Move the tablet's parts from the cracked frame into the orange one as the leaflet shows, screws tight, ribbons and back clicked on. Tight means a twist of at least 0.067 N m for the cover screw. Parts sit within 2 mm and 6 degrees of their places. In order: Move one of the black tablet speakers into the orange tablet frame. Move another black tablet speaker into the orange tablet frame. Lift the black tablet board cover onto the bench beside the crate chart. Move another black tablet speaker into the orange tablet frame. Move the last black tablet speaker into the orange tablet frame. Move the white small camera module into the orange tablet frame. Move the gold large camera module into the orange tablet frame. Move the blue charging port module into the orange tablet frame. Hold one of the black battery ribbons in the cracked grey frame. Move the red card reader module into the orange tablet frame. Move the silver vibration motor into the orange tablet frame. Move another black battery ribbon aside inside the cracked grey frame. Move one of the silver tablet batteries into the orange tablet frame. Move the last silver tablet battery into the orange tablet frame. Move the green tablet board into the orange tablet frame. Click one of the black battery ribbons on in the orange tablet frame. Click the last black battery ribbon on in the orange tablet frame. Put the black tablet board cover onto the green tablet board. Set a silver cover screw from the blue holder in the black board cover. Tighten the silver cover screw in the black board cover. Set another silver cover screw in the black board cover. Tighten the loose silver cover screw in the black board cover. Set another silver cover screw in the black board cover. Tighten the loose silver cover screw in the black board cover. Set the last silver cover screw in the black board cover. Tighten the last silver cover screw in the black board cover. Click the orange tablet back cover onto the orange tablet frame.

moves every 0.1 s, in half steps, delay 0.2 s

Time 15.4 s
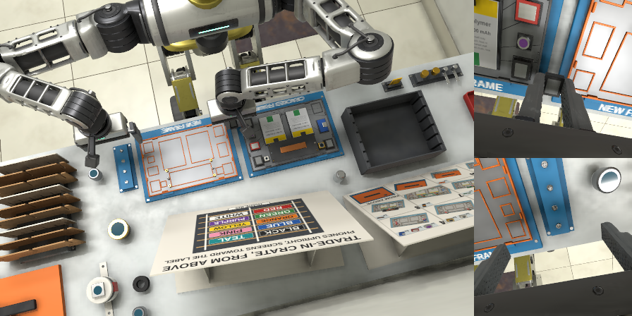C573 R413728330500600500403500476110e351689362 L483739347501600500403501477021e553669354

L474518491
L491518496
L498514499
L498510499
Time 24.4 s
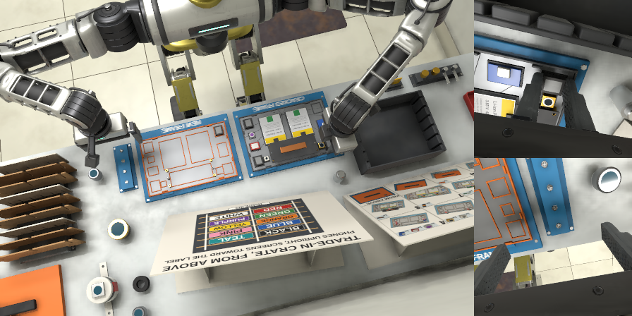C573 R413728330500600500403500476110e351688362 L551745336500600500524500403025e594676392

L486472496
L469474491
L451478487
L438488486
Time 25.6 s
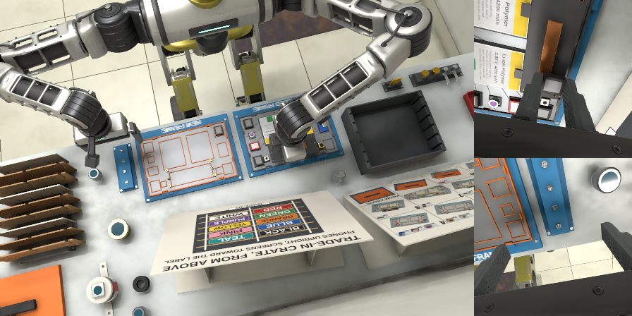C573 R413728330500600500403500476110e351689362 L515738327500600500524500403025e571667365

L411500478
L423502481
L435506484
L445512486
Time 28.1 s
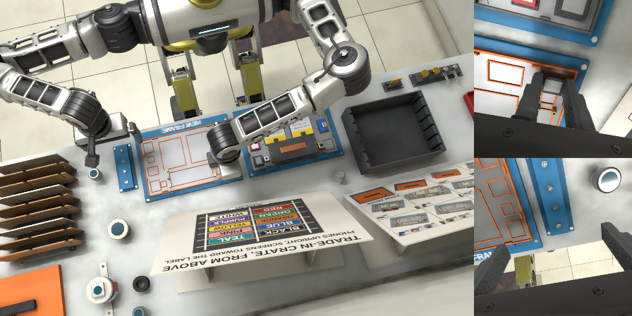C573 R413728330500600500403500476110e351689362 L483745319500600500524500403025e546672350

L501502498500500500500
hold
hold
hold
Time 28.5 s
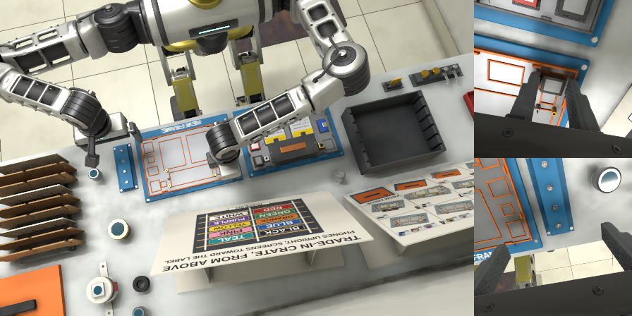C573 R413728330500600500403500476110e351689362 L483745319500600500524500403032e546672350

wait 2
L500496500
L501488498500500500494
L504474500
L512468503e510476511
L531470509
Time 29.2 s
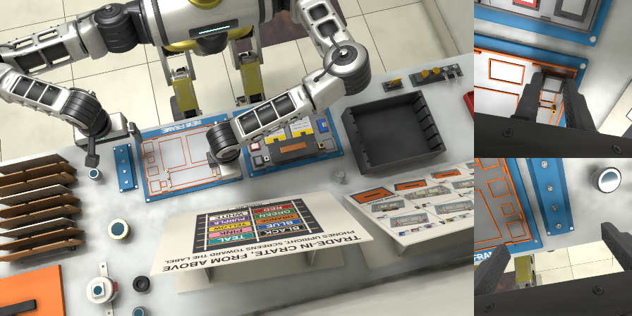C573 R413728330500600500403500476110e351689362 L484742319500600500524500403026e547670351

L553478515
L572488521
L587496525
L599500528
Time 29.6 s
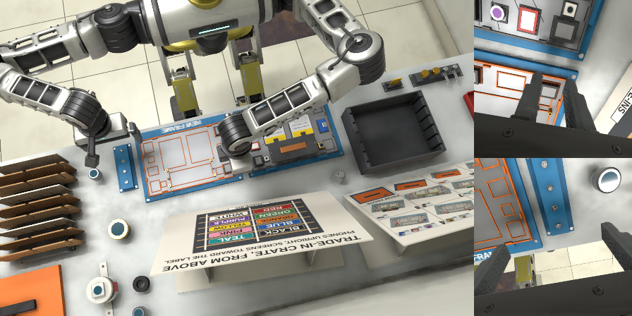C573 R413728330500600500403500476110e351689362 L494737322500600500524500403026e556667356

L603502530
L592502530
L578502526e558500552
L559504520
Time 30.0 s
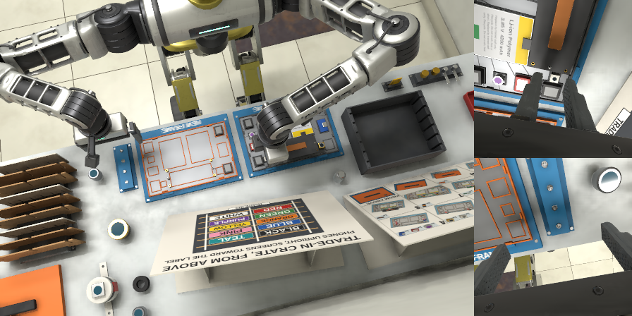C573 R413728330500600500403500476110e351689362 L515737329500600500524500403026e574668367

L542510514
L530518511
L523524508
L514522504
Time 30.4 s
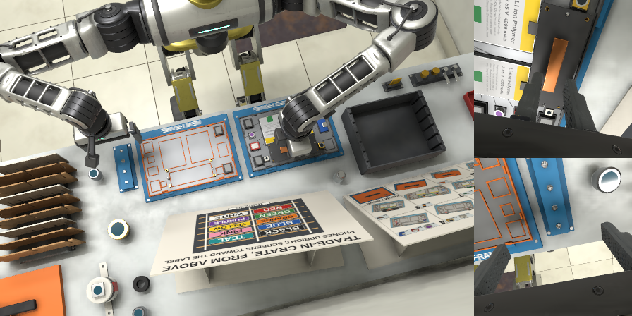C573 R413728330500600500403500476110e351689362 L525740332500600500524500403026e581669374

L505516502
hold
hold
hold
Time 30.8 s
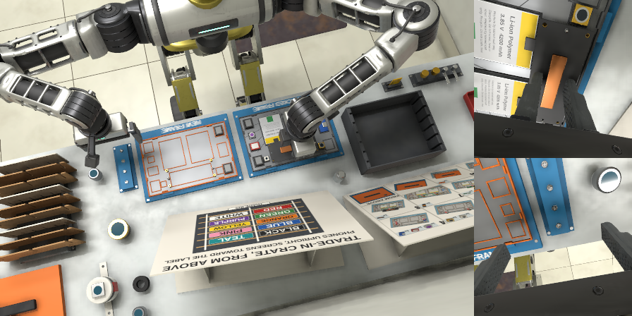C573 R413728330500600500403500476110e351689362 L527743333500600500524500403026e583670375

hold
hold
L500504500500500500485
hold
hold
hold
hold
L502504501500500500495
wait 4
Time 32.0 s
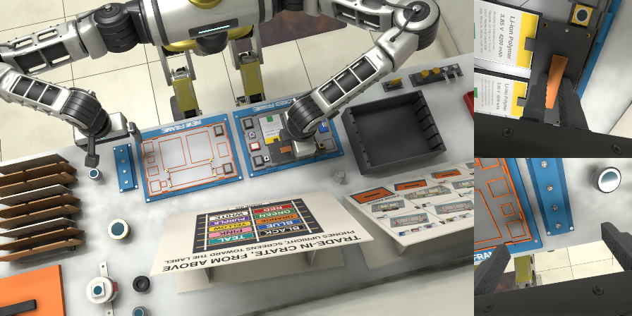C573 R413728330500600500403500476110e351689362 L527743333500600499524500403015e583671375

L500500500
L500496500
L500490500
L498484499
L502482490
L506484476
L509488460
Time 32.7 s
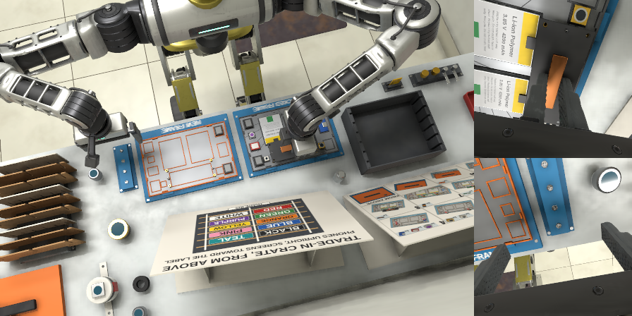C573 R413728330500600500403500476110e351689362 L527739331500600500524500403015e583670376

L512494448
L516502439
L516508435e477506472
L513518447
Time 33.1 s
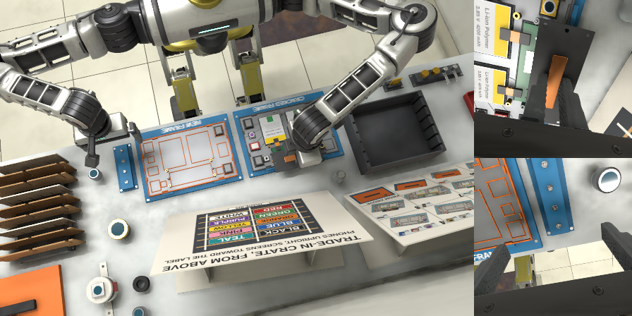C573 R413728330500600500403500476110e351689362 L530738322500600500524500403015e580671372

L510526463
L506526481
L502520495
L500514500
